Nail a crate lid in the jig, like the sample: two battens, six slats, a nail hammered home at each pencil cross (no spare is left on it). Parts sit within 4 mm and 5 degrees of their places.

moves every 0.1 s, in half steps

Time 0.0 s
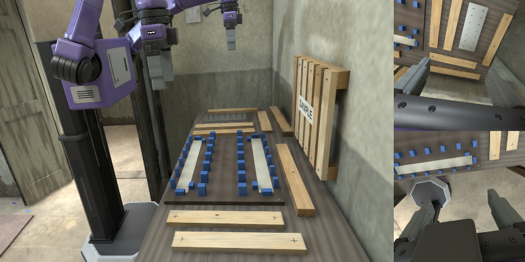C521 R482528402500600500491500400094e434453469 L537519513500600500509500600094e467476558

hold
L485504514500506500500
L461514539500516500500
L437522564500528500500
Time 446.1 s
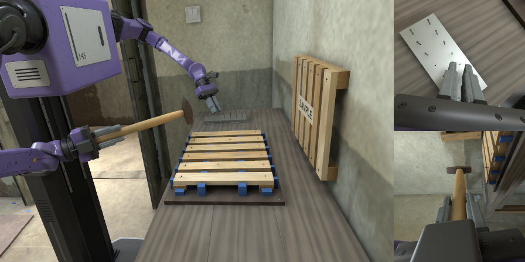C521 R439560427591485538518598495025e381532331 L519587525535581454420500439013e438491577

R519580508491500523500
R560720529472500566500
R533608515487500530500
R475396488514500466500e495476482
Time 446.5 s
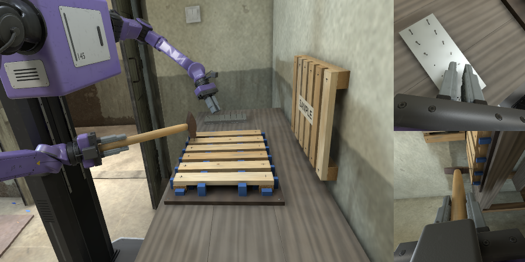C521 R444575429593500538505599490027e382536335 L519587525535581454420500439013e438491577

R443316473522500447500
R462370481516500465500
R519580508491500523500
R560722529472500566500
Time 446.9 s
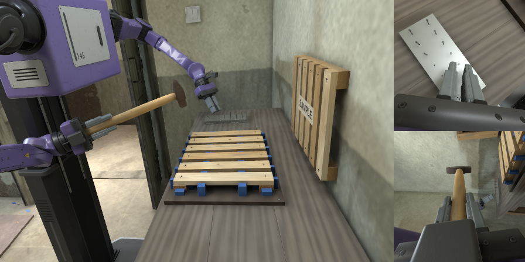C521 R438557427591482537520598496025e381531331 L518587525535581454420500439013e438491577

R533608515487500530500e500528522
R475396488515500467500
R443316473523500448500
R460368480516500465500
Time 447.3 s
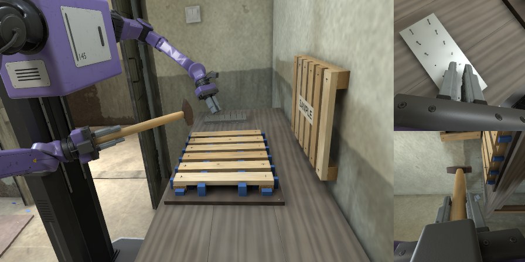C521 R439560427591485538518598495025e381532331 L519587525535581454420500439013e438491577

R519580508491500523500
R560722529472500566500e505554549
R535614516486500531500
R478408490513500470500
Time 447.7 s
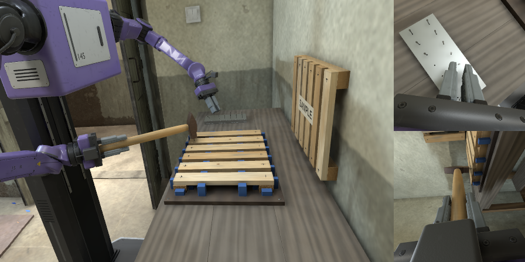C521 R444575429593500538504599489027e382537335 L519587525535581454420500439013e438491577

R446328476521500451500
R457354478
hold
hold
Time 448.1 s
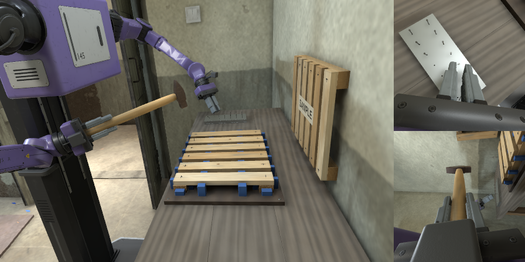C521 R437555426591479537524597498025e381531330 L518587525535581454420500439013e438491577

hold
hold
R500494500503500492500
hold
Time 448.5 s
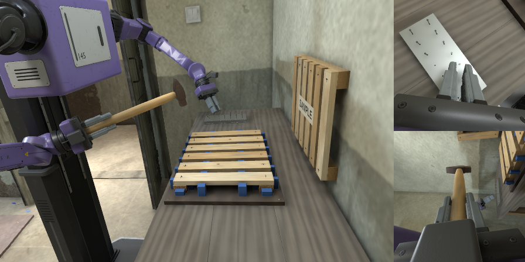C521 R437554426591479537523597498025e381530330 L519587525535581454420500439013e438491577

hold
R500496500
R497492501503500492500
R494484501
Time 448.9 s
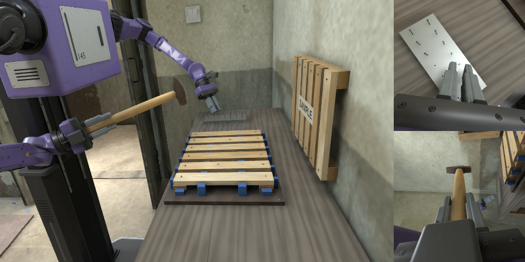C521 R437554426590478537524597498025e381530330 L519587525535581454420500439013e438491577

R517562511493500514500
R557710529474500560500e501552544
R554696527477500555500
R500498500502500497500
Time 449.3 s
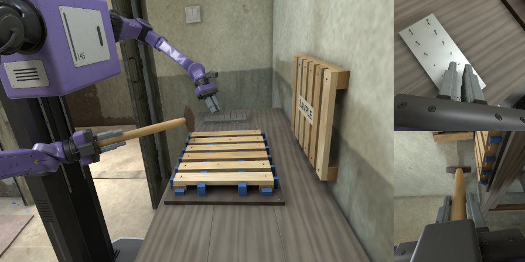C521 R443574429593500538504599489026e381536334 L518587525535581454420500439013e438491577

R453334477523500448500
R446322473522500450500
R489468495507500486500
R549680524479500551500e503544538
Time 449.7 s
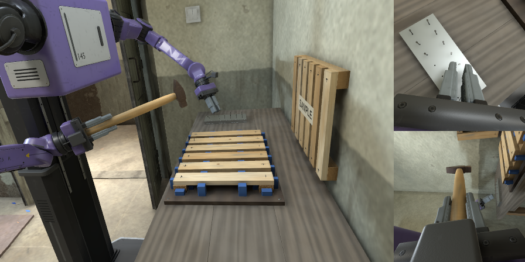C521 R437555426591479537524597497025e381531331 L518587525535581454420500439013e438491577

R552688526477500555500
R500494500502500494500
R453334477523498445500
R446320473521498451500
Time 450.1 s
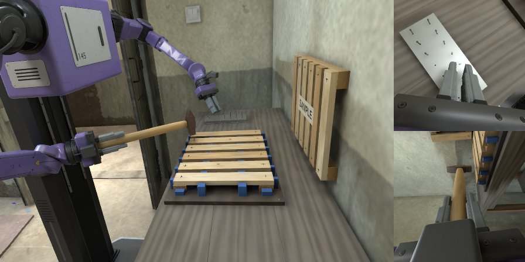C521 R440566428592492538512599492025e381533332 L519587525535581454420500439013e438491577

R489468495507500486500
R549682524479500551500e502546540
R554688527477500555500
R502494501503500495500
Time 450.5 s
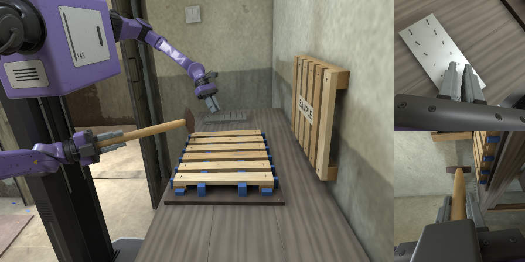C521 R443574429592501538504599489026e381536334 L519587525535581454420500439013e438491577

R453334477523500448500
R444320472521500451500
R488468492507500486500
R549680524479500549500e502546540
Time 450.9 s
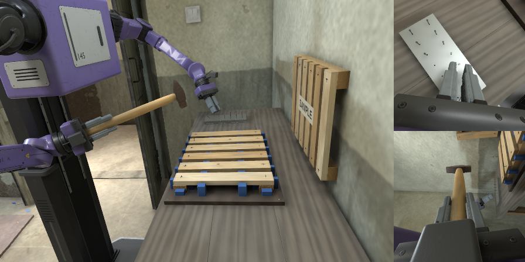C521 R437556426590479537523597497025e381531330 L518587525535581454420500439013e438491577

R554688527478500553500e502546540
R502494501503500495500e496500499
R453334477523500448500
R446320473521500451500
